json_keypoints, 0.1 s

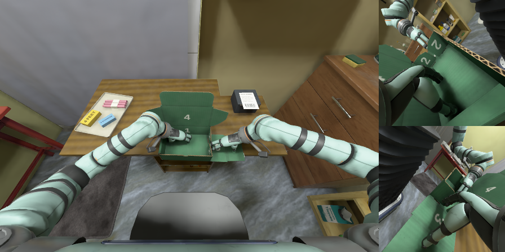R 365 -150 791, 0 6 -100, 4 100 6, 81, tips 13 -11 103, 18 90 104, 3 90 105. L 411 43 774, 14 0 -99, -6 100 -1, 65, tips 11 -1 104, 17 -78 105, 4 -78 105. Base. Head 0 48. Camera 152 -1 1318, 54 0 -84, 0 -100 0
{"right": {"points": [364.0, -156.3, 911.0, 362.6, -199.7, 788.3, 366.6, -99.3, 794.0], "thumb": [12.5, -10.9, 103.1], "index": [18.0, 90.1, 103.8], "middle": [3.2, 90.1, 105.0]}, "left": {"points": [393.4, 44.0, 893.1, 408.1, 85.8, 773.7, 413.1, 1.2, 774.9], "thumb": [11.2, -0.6, 103.9], "index": [17.2, -77.9, 104.9], "middle": [3.6, -77.8, 105.5]}, "base": [0.0, 0.0, 0.000], "head": [-0.001, 0.838]}

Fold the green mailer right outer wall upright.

{"right": {"points": [365.0, -156.0, 910.4, 363.4, -199.7, 787.9, 367.4, -99.3, 793.4], "thumb": [12.6, -11.1, 102.7], "index": [18.5, 89.9, 103.9], "middle": [3.3, 90.2, 104.9]}, "left": {"points": [394.5, 44.0, 883.2, 408.8, 87.3, 764.4, 414.0, 3.0, 764.3], "thumb": [12.8, -1.2, 104.3], "index": [17.6, -77.2, 105.5], "middle": [3.7, -77.7, 105.5]}, "base": [0.0, -0.1, 0.000]}
